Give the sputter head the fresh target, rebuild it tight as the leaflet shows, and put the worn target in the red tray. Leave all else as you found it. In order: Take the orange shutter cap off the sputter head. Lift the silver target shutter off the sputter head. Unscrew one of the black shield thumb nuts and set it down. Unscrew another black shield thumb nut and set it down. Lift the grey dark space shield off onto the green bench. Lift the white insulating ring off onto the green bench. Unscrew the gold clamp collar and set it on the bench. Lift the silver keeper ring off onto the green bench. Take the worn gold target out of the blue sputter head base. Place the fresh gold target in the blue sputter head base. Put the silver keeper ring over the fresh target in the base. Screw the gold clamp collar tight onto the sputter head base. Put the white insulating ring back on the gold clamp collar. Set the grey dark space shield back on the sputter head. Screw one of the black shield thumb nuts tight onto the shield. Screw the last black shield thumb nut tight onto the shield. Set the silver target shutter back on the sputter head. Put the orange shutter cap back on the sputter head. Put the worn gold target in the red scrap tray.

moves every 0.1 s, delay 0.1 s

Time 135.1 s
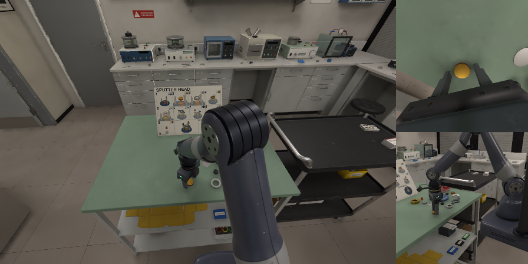C541 R488666351500600500553500585056e514545301 E502540

hold
hold
hold
hold
R501499499500500501492
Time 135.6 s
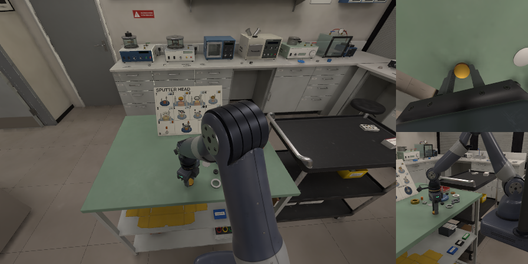C541 R488666351500600500553500585037e514545301 E503540

hold
R501499499500500500500
hold
hold
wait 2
R500490500
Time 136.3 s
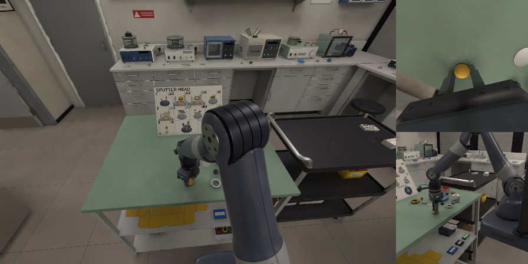C541 R488666351500600500553500585036e514545301 E503540

R501479501
R508473505
R517473511
R527477518
R534481524
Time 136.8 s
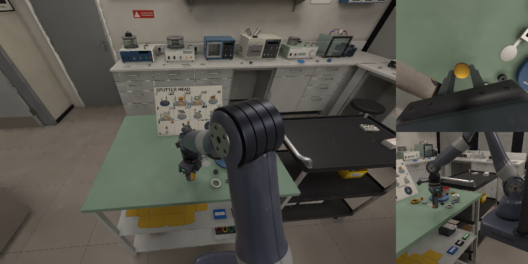C541 R492656354500600500553500585036e519542297 E503540

R538483526
R538483526
R538483526
R538483526
R537484526
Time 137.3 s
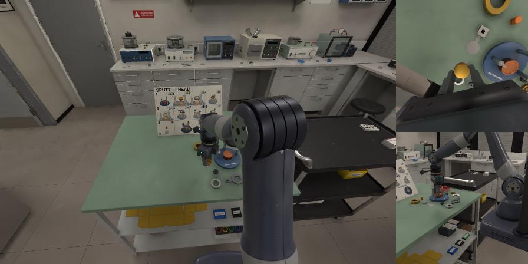C541 R511647368499600500553501585036e528542300 E503540

R539485528
R538489527
R538494526
R531504521
R524513516
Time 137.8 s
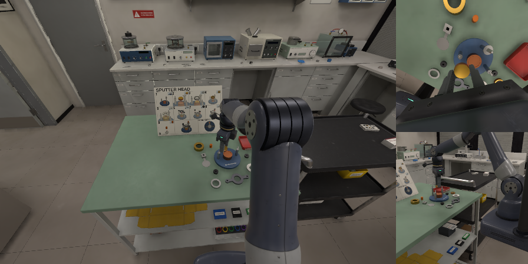C541 R532640383499600500552501585036e536546308 E502540

R513519508
R504522502
R500523499
R499521498
R500514498
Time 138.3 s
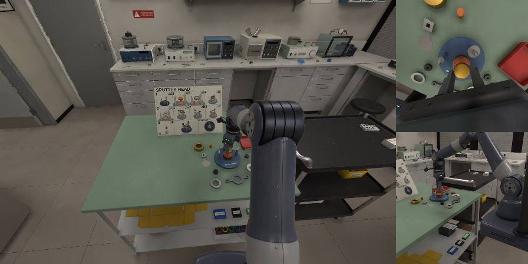C541 R538651388500600500552500585036e538551315 E503540

R500505499
hold
hold
R501499499
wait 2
R500502499
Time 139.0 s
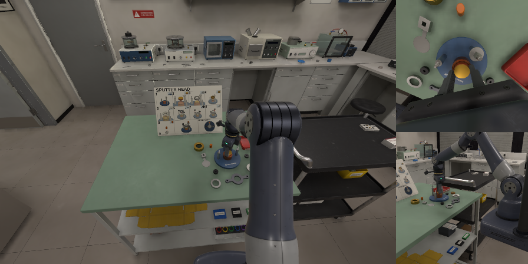C541 R538655388500600500553500585036e538553316 E503540

R500505499
R500504499
hold
hold
R500499499
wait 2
R501499499
R501499499500500500517
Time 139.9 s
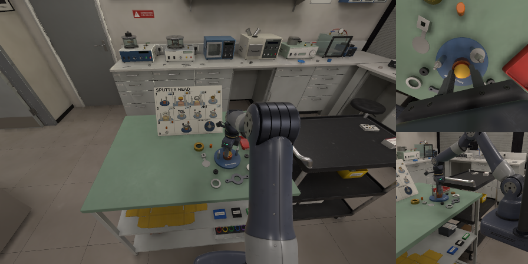C541 R538656388500600500553500585036e538553317 E503540

hold
hold
hold
R500498499
R500493499
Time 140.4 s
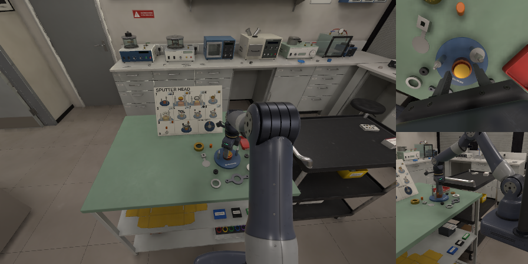C541 R538656388500600500553500585053e538553317 E503540

R498487495500500500509
R494483485
R489485475
R483495465
R480503458
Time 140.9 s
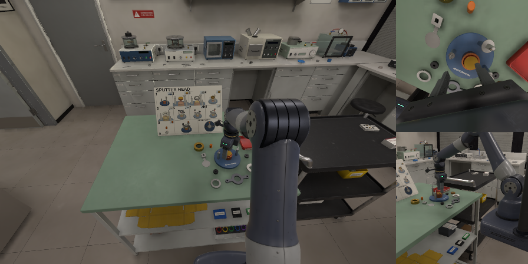C541 R534650380500600500553500585062e537548310 E503540

R479507456
R479509456
R479510456
R481512459
R485518468
